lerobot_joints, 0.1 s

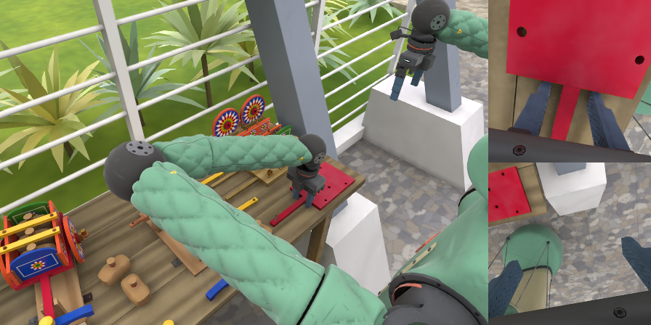R joints 128 86 -96 134 -65 110 -128, 450 -439 302, 0 0 -100, 0 -100 0, 110. L joints 101 15 -109 121 -90 70 14, 528 -119 -6, 0 0 -100, -100 0 0, 42. Torso joints 555. Base. Camera 103 526 833, 54 -50 -67, -68 -73 0
{"right_j1.pos": 127.6, "right_j2.pos": 86.0, "right_j3.pos": -95.8, "right_j4.pos": 133.9, "right_j5.pos": -65.4, "right_j6.pos": 110.4, "right_j7.pos": -127.8, "right_grip.pos": 100, "left_j1.pos": 100.8, "left_j2.pos": 15.4, "left_j3.pos": -109.4, "left_j4.pos": 120.7, "left_j5.pos": -89.5, "left_j6.pos": 70.4, "left_j7.pos": 13.5, "left_grip.pos": 38, "t1.pos": 554.7, "forward.pos": 0.0, "left.pos": 0.0, "turn_left.pos": 0.0}

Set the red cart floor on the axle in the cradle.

{"right_j1.pos": 127.6, "right_j2.pos": 86.0, "right_j3.pos": -95.8, "right_j4.pos": 133.9, "right_j5.pos": -65.4, "right_j6.pos": 110.4, "right_j7.pos": -127.8, "right_grip.pos": 100, "left_j1.pos": 100.8, "left_j2.pos": 15.3, "left_j3.pos": -109.4, "left_j4.pos": 120.6, "left_j5.pos": -89.5, "left_j6.pos": 70.5, "left_j7.pos": 13.5, "left_grip.pos": 1, "t1.pos": 554.7, "forward.pos": 0.1, "left.pos": -0.1, "turn_left.pos": 0.0}
